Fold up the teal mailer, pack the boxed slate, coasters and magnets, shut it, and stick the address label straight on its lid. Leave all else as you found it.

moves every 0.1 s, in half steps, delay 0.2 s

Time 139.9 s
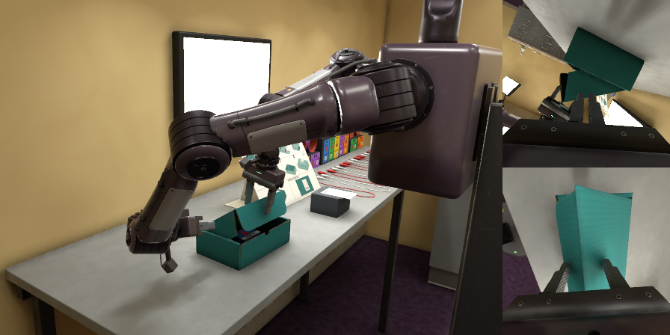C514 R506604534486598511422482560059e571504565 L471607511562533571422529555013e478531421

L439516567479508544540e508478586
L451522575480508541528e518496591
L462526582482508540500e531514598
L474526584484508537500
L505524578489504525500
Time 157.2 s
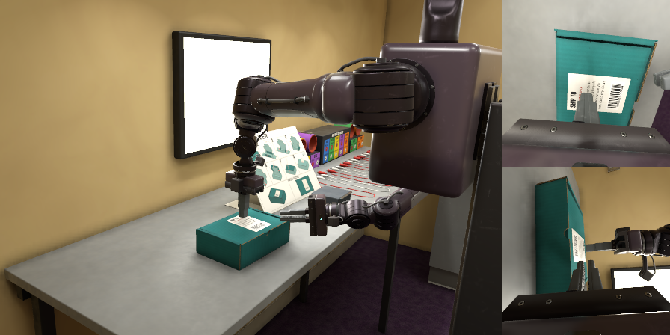C514 R528608542403513521489401508020e656564553 L499615545499600500579500438000e501521475

R555454556 L503518494
R550458552 L500516496
R530472529 L500510496
R510490506
hold
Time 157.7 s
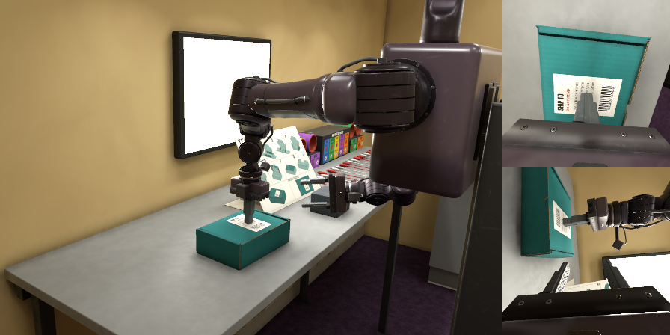C514 R541598556403512521489401508060e664546562 L501618544499600500579500439000e500522475

L501502495
L507488492
L516476484e491478496
L529478474e486472487
L538492466
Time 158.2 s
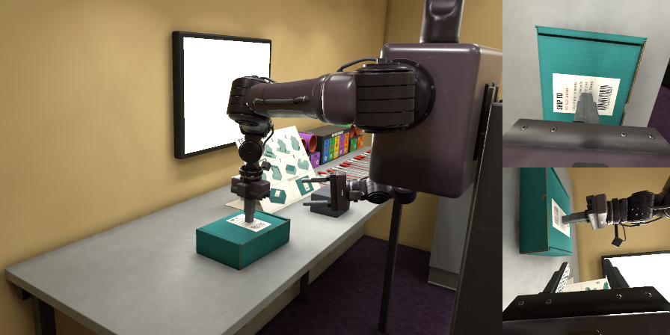C514 R541597556403512521489401508060e665544562 L502617543500600500579500438000e499522474

L530506471
L514514485
L504518495
L502518499
L501510497
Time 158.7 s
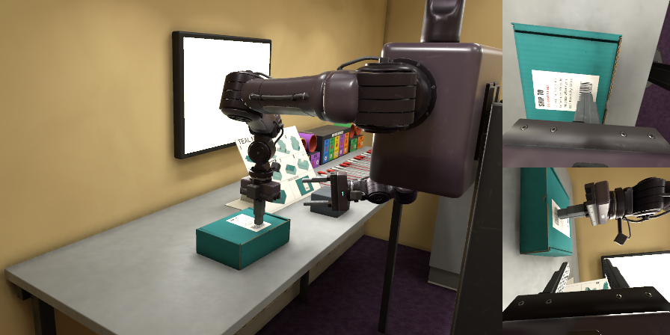C514 R541597556403512521489401508060e665544562 L508617538499600500579500439000e496519471

hold
hold
L500500496
L499478487
L498450476500500500514
L490434459503500498500e465446460
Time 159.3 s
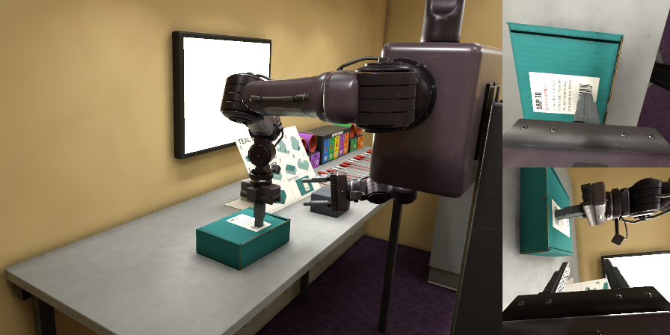C514 R541597556403512521489401508060e665544562 L508619538500600500579500438000e496520471

L483436443506500494537e456442440
L480446440508500493500e454462427
L476456447509500492540e459480424
R499500498 L475462452510500490540e465486423
L478464457508500491534e473488428
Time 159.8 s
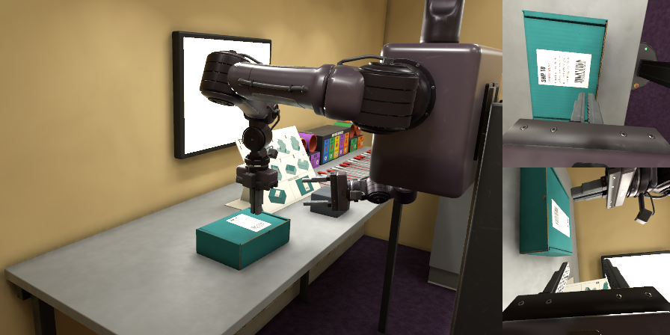C514 R541597556403512521489401508060e665543562 L505603525503600505579501438019e484508452

L488476475506500494500e487490457
hold
hold
L502498499
hold
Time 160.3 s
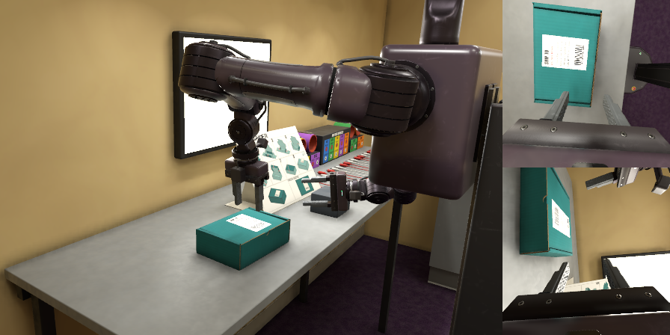C514 R541597556403512521489401508060e665544563 L500597518509599511579500439060e480506442

hold
L499500494
hold
hold
hold
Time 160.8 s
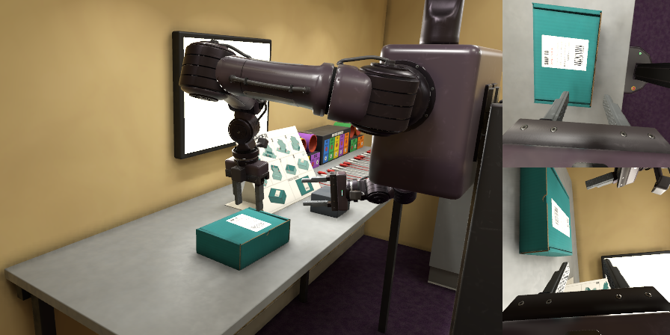C514 R541597556403512521489401508060e665544563 L500597518509599511579500439060e480506442

hold
hold
hold
hold
hold
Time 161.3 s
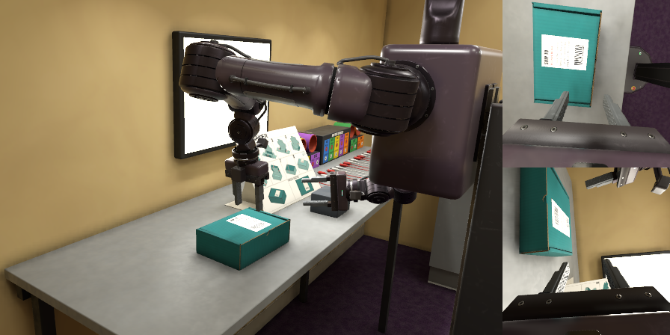C514 R541597556403512521489401508060e665544563 L500597518509599511579500439060e480506442

hold
hold
hold
hold
hold
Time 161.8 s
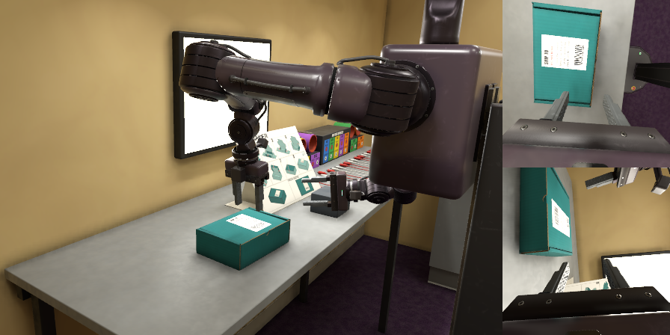C514 R541597556403512521489401508060e665544563 L500597518509599511579500439060e480506442

done
